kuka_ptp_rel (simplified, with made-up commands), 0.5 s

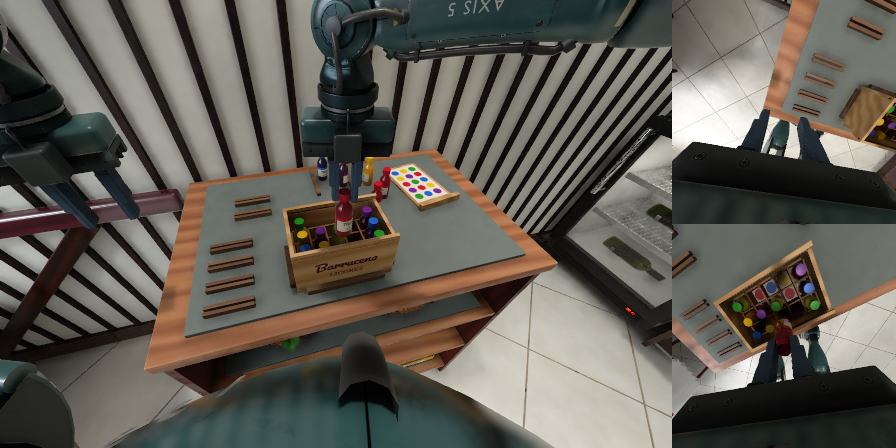R joints 121 9 -106 88 -59 82 -112, 423 21 223, 0 0 -100, 8 -100 0, 18. L joints 126 78 -103 122 -71 105 -109, 336 335 233, 0 0 -100, 42 -91 0, 40. Torso joints 386. Base. Head 5 45. Camera 110 7 466, 70 6 -71, 9 -100 0

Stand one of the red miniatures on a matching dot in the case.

R: PTP_REL {A1 -4.59, A2 -0.51, A3 -2.97, A4 2.17, A5 -4.19, A6 -4.54, A7 2.21}
R: GRIP(0.0)
L: PTP_REL {A1 0.02, A2 -0.02, A3 0.02, A4 0.03, A5 0.02, A6 0.01, A7 0.05}
